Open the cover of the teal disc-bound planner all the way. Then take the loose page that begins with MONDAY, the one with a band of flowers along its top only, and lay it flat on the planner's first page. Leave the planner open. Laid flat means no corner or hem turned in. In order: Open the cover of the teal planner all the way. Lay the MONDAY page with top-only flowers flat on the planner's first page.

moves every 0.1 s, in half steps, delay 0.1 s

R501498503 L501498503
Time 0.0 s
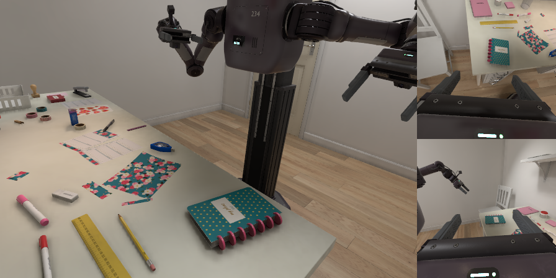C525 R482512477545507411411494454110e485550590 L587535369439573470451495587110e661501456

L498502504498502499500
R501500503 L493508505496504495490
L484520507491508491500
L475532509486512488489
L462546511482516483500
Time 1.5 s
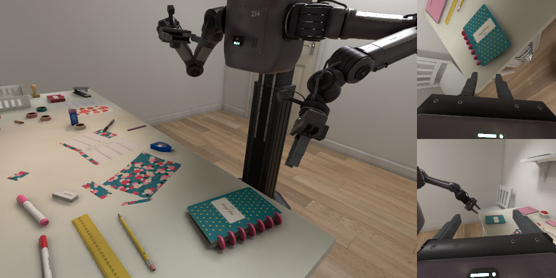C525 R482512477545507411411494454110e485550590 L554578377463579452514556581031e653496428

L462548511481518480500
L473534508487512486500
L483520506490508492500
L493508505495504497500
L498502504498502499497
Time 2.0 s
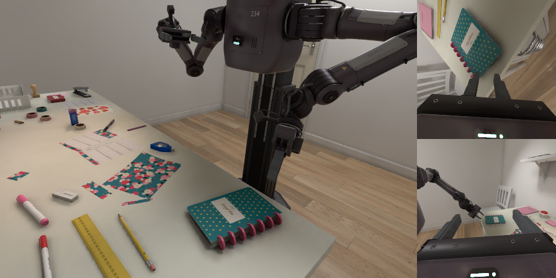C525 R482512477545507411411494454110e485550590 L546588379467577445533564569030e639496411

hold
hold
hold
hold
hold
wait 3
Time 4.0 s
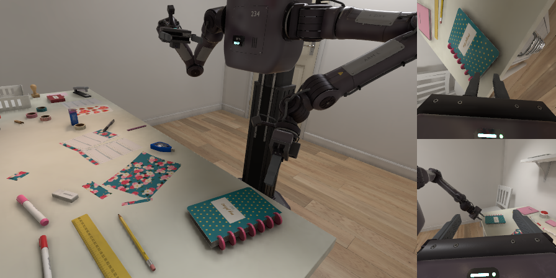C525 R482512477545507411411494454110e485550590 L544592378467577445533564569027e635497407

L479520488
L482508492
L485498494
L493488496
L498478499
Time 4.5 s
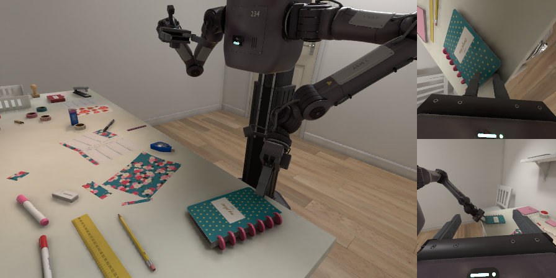C525 R482512477545507411411494454110e485550590 L539598375467577445533564569027e627498401

L498468499503496506500
L497460496507494513500
L501452489513490518500
L509448480519484524500
L515450469523480529500
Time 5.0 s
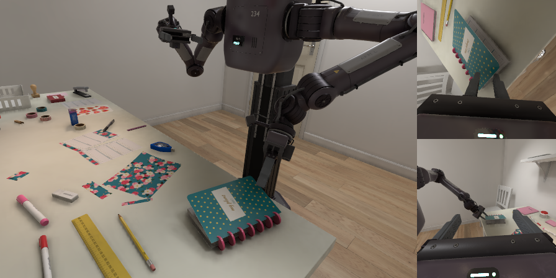C525 R482512477545507411411494454110e485550590 L539589373463577448525562574027e633496406

L520456463526476532500
L524466456529470534500
L525474454535466535500
L525484459539462533500
L524492465540460531500
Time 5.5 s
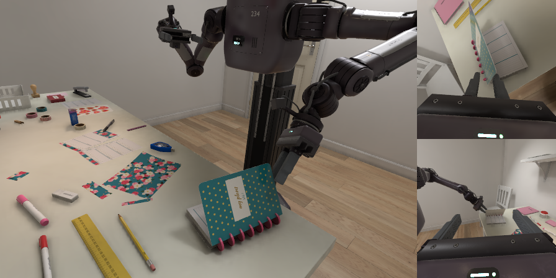C525 R482512477545507411411494454110e485550590 L544578363452577458487542590027e644495416

L520498472540458531500
L517500477541456529500
L512500482540456527500
L508502482539454524500
L507504479538452523500
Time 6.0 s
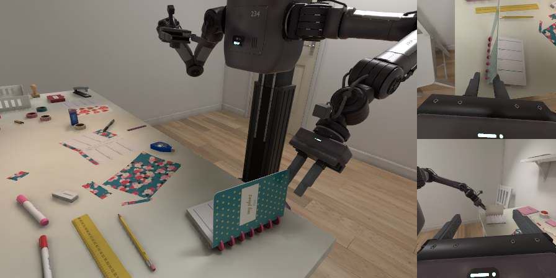C525 R482512476545507411411494454110e485550590 L549578355445577467445497583027e645495417

L508504477538450523500
L511508472538450523500
L513512468537450520500
L516518467535452519500
L517522466533456518500
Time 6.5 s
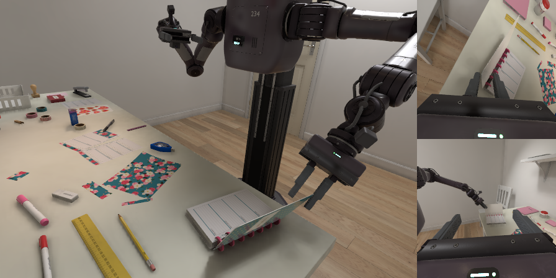C525 R482512477545507411411494454110e485550590 L552580347444577468419458542027e642496414

L518530467526462514500
L520538472521470512500
L517544477511482508500
L513544484505492503500
L509536491
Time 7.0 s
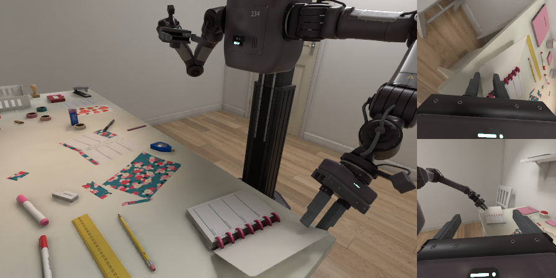C525 R482512476545507411411494454110e485550590 L556590338444576469419442504027e637496409

L504524497
L502512501
hold
hold
hold
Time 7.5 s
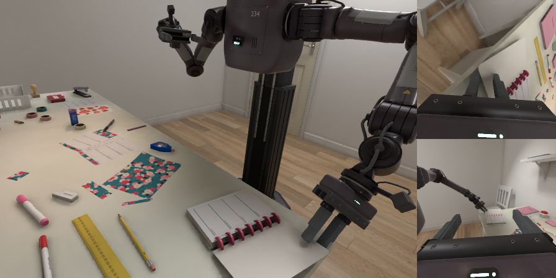C525 R482512476545507411411494454110e485550590 L558597337444577469419442503027e634496406

hold
hold
L499496502
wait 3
R494508499504502500500 L509498509499498502500
R483520493509504500492 L519496515
R468538483515510501500 L527494522498500499500
R454554472523514504485 L529490523496504495500
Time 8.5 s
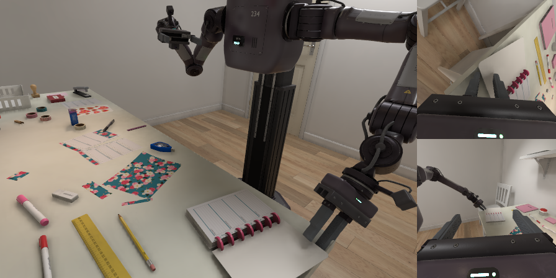C525 R481514475544510411411496455110e483549590 L560596338444576468419441502027e636496408

R442568464529518505500 L523480517491516491500
R434576459532520504487 L513466509485526485500
R432580458535520503500 L508456507483534481500
R431580460537520504493e436474463 L507452508481538480500
R430580461537520504500 L510450508479540480500
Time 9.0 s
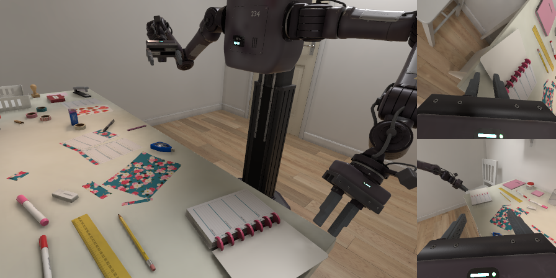C525 R465533465529536411405503470087e469541588 L565590341447579470415452523027e642495414

R433580461535522503492 L511452508480540478500
R433580461534522505500 L511452508480540478500
R434578462536520506493 L510452508479540480500
R433578463537520504500e455484420 L510454508481538480500e505504507
R433578463537520504492e460480419 L510456508483536481500
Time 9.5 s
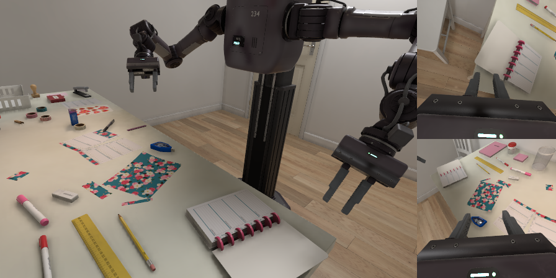C525 R446555453511565425401506490065e456538571 L567577343452584473424476561027e645493417

R433576463534520505500e464474416 L506462506485530485500
R437574465534520505495e472476409 L506470506489524487500
R442566468532520504500 L504480505493516492500
R452556471528516504500 L503488504496510495500
R465540481519510503500 L503494504
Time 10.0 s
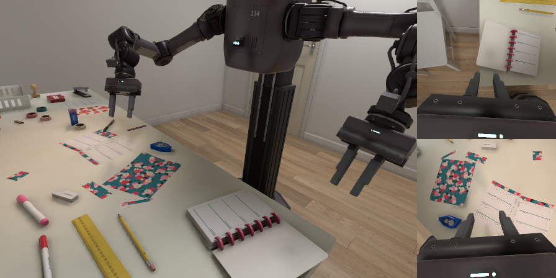C525 R428576443497586449401503511052e447532549 L569568344457586474441494580027e646494419

R481524489511506501500 L501496503
R492510498504504500500
R499500502502502501497
hold
L501498503
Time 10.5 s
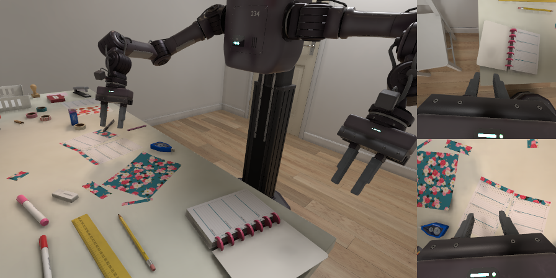C525 R423582440493591459401500517052e447530539 L569567344457587475442495582027e646493419

hold
hold
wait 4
R500498504
hold
hold
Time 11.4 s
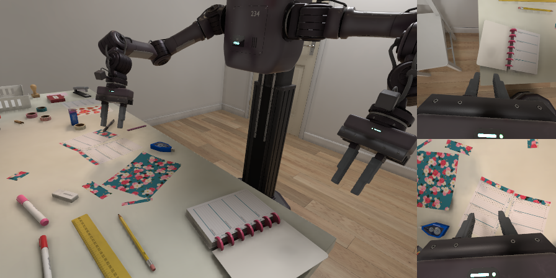C525 R423582440493591459401500516049e447530539 L569568344457587475442495582027e646493419

hold
R499508497
R499522490
R495542479
R491554470
R493554471
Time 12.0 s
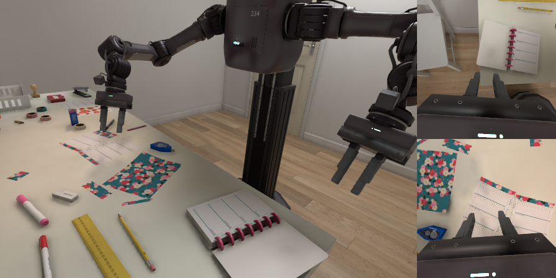C525 R422587437493591459401500516049e448531537 L569567344457587475442495582027e646493419

R494544478
R497534489
R499524497
R499520502
R503518504
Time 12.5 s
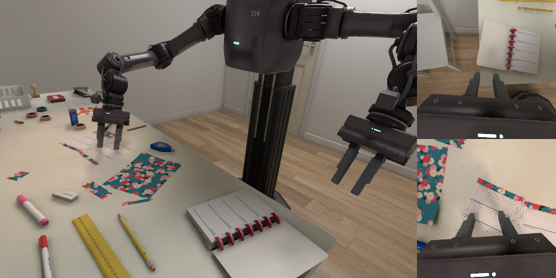C525 R421599432493591459401500516049e450533531 L569568344457587475442495582027e646493419

R509510512
R519508524
R531508542
R544508556
R549508564
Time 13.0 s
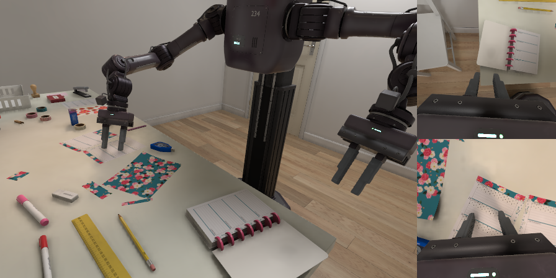C525 R424601435493590458401500516049e450535537 L569568344457587475442495581027e646493419

R551508565e510520565
R551508565
R551508565
R550508566
R550508566
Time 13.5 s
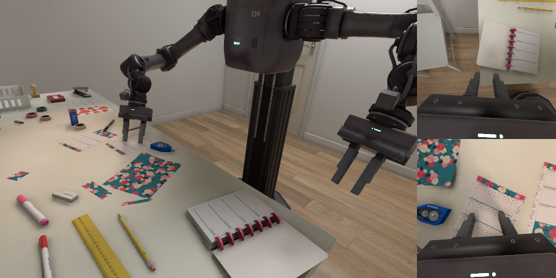C525 R437601451493590458401500517049e452539555 L569567344457587475442495582027e646494419

R549508564
R549508561
R539508549
R526508535
R514508521
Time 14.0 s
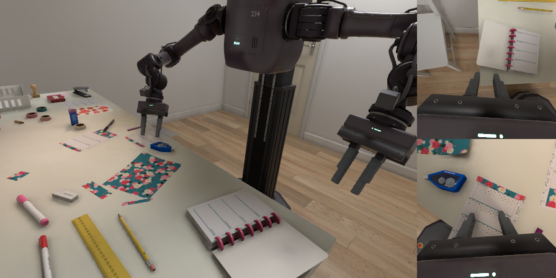C525 R449601466493590458401500517049e454537571 L569567344457587475442495582027e646494418

hold
hold
R502496505
R501482507
R498458504499502497500
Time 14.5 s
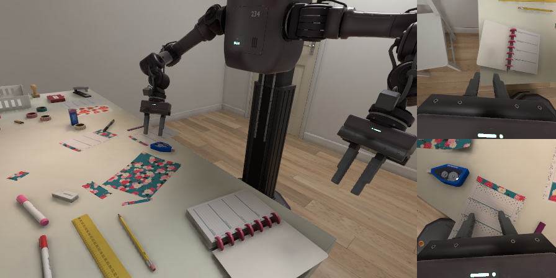C525 R451601468493591458401500516049e455536572 L569568344457587475442495582027e646494418

R498444508498504495500
R502456522495508484500
R503476536491514470500
R504492550489522458500
R507498558488526450497
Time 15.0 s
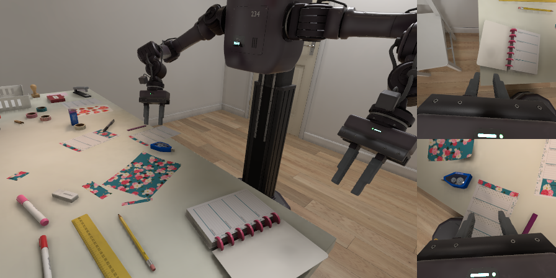C525 R451591472502590455404513523049e453531577 L569568344457587475442495582027e646494419

R507500561487526445500e524464568
R506498560487526445500e524458564
R506498560486528447496
R504498559486528447497
R504498559486526447500
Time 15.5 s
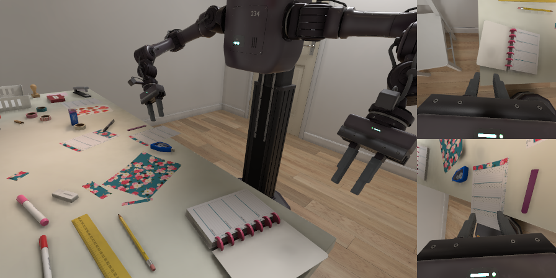C525 R453590488530575441431559541044e459519596 L569567344457587475442495582027e646493418

R503496557487524449500
R504506548489520458500
R503520536491516467500
R502540522494510481500
R502554508
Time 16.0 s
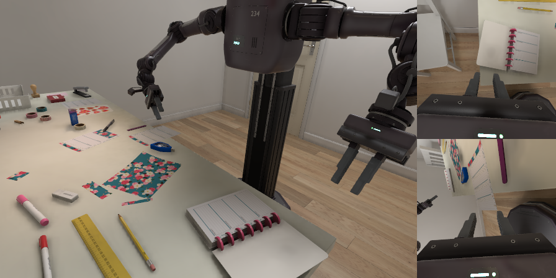C525 R453592501544552426471585543043e462510602 L569567344457587475442495582027e646493418

R502548501
R502532501500500500500
R502514501
R502504501
hold
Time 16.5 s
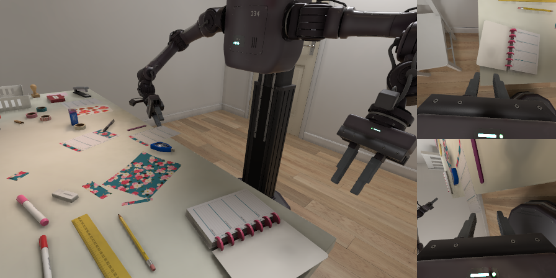C525 R453602502544550425475587543043e464520600 L569567344457587475442495582027e646493418

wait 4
R502498501
hold
hold
hold
R506498494
R511498483
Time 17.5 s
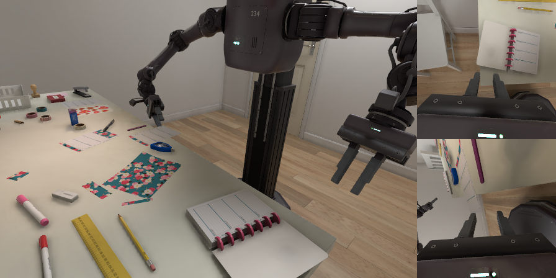C525 R453602502544550425475587543043e464520600 L569567344457587475442495582027e646493418

R517498473
R520498468500500500493
R521496470
R515492476500500500477
R508488489
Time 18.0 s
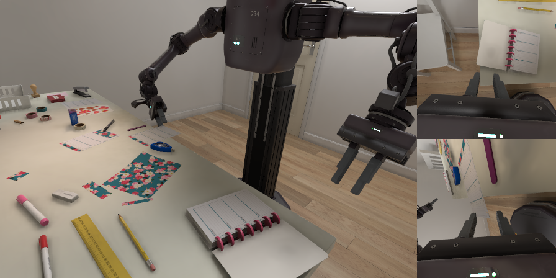C525 R458602494544550425475587543035e464523598 L569567344457587475442495582027e646493418

R502486501
R500490504
hold
hold
R499498502500500500480
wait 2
R501500503
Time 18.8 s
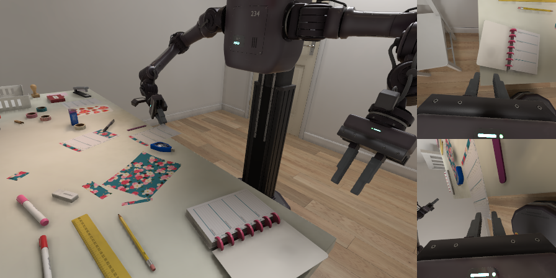C525 R458599493544550425475587543020e464523599 L569567344457587475442495582027e646493418

hold
hold
hold
hold
R501488498501500503500
R500474496504500505500
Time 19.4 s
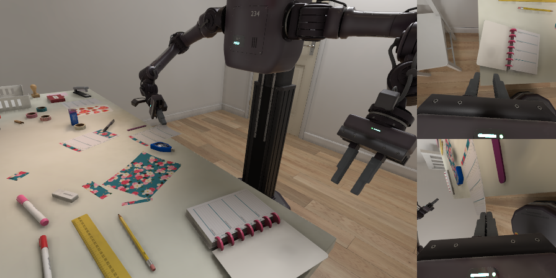C525 R458599493544550426475586543001e464523599 L569567344457587475442495582027e646493418

R499454493511500506500
R499438486514500508500
R499428481516500509500
R498424478518500510500
R497424473518500510500
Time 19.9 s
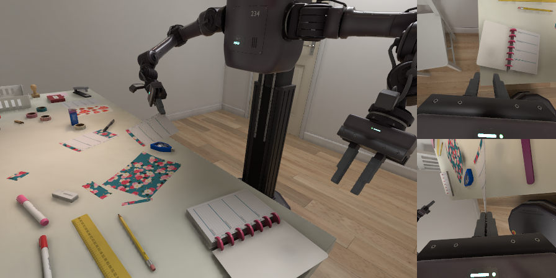C525 R458584489540562432469579553001e461514600 L569567344457587475442495582027e646493418

R494428465515500510500
R495428451515500510500
R493428442518500510500
R492430432518498510500
R491432429516498509500
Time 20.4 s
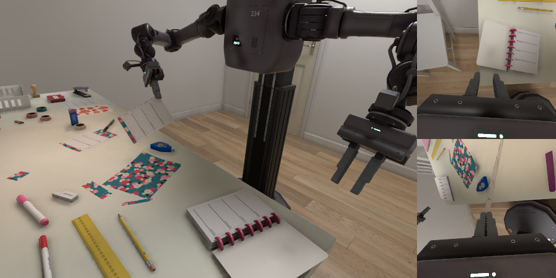C525 R456565476533575443462566565001e454520589 L569567344457587475442495582027e646493418

R492436432514500508500e448496387
R493442439511500508500e449452406
R492444443511500508500e453424419
R491444445512500507500e462418420
R493452455510500508500e475428434
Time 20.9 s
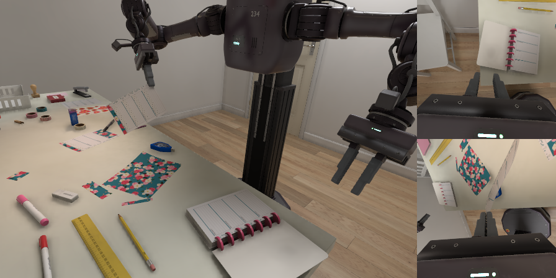C525 R454549457528584453458554572001e441515561 L569567344457587475442495581027e646494419

R496468470506500506500e487452457
R498482487e495476477
Re498490492
hold
hold
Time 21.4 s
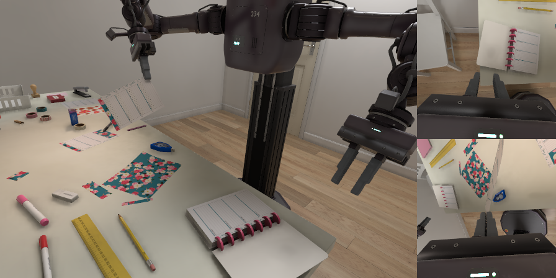C525 R453543451525587457456550575001e437504551 L569568344457587475442495582027e646494419

R499498502
hold
hold
hold
hold
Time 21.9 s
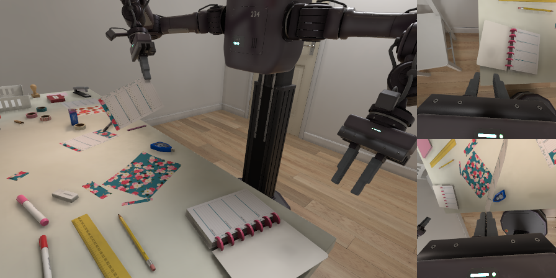C525 R453543451525586457456550575001e437504551 L569568344457587475442495581027e646494419

hold
R510500494e499494493
R521500482498502499500e497482485
R539498462496506498500e496472477
R558500445495508497500e497468464
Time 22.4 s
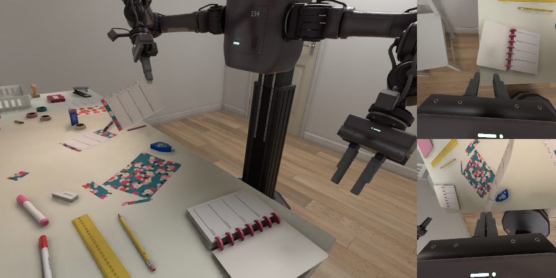C525 R456543448525586456457551575001e437502550 L569567344457587475442495582027e646493419

R569500433494508499500e500470450
R573500429492510498500e502482437
R575500425493510496500
R574500427493510496500
R575500425490510497500
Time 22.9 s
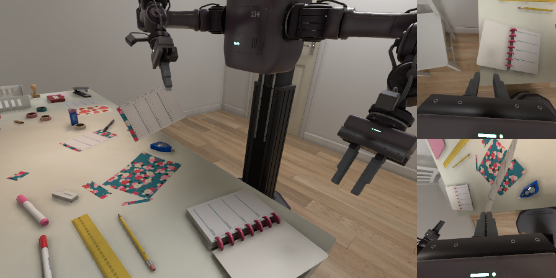C525 R475544428523583449465556575001e437497536 L569568344457587475442495582027e646494419

R577504426489510496500
R576506428487510495500
R576508428485510494500
R575510425482510495500
R575512425481510494500
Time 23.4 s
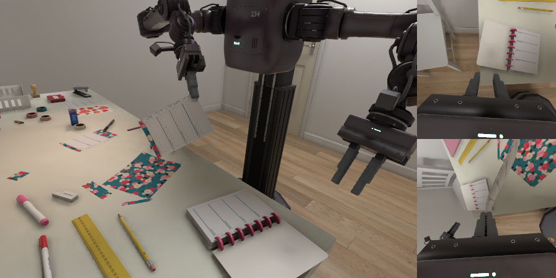C525 R497546407522575438475566571001e444501516 L569567344457587475442495581027e646494419

R574514427478510495500
R574516427476510494500
R574516427474508493500
R573520430474508493500
R561532442478508495500
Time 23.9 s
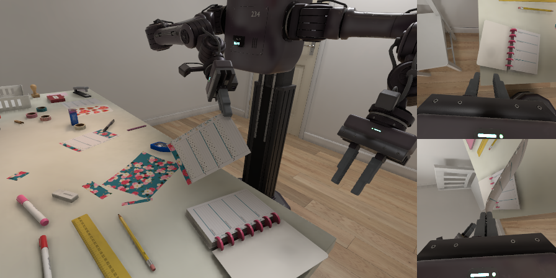C525 R518550386520559422485580557001e455511502 L569568344457587475442495581027e646494419

R549548456481506497500
R530562478488504498500
R514572499
R506574510e515526501
R506574515e515524501
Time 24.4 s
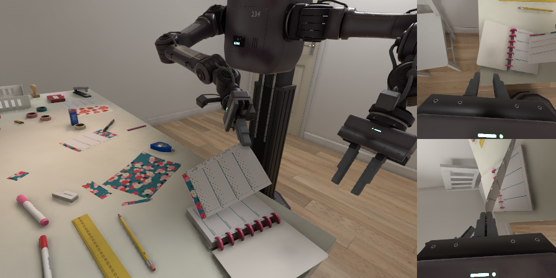C525 R527566378518550415489586549001e465522496 L569567344457587475442495581027e646494419

R506570515e514526503
R509568516e516528504
R509564516e517526502
R506560517
R506548515
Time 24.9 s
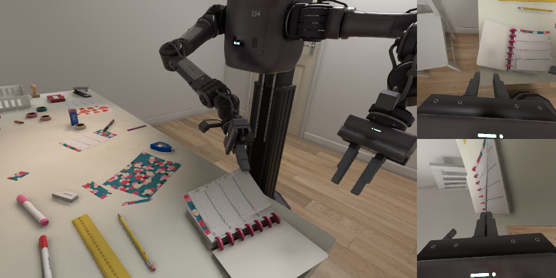C525 R530586381518550415489587549001e469528497 L569568344457587475442495582027e646494419

R504536509
R503530506
R502522505
R502512505
hold
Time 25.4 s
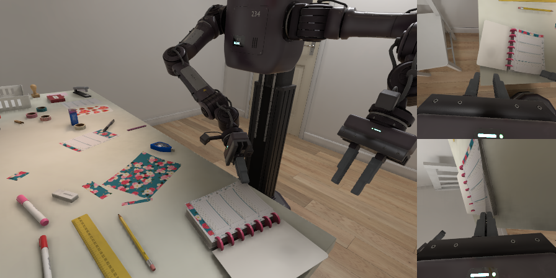C525 R531595383518550415489587549001e472533498 L569567344457587475442495581027e646494419

hold
hold
R501498498500502500500
R500498496
R502498496498502499500
R502496496498504499500
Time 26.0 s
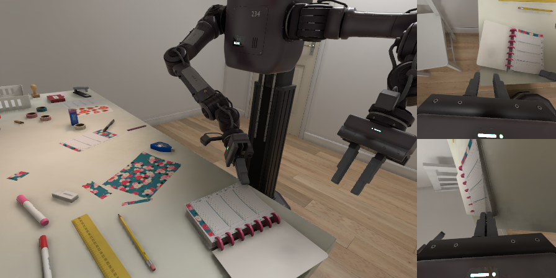C525 R530595382517550415490586549001e473533498 L569568344457587475442495582027e646494419

R503498499500502500500
hold
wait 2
R499498502500500500512
hold
hold
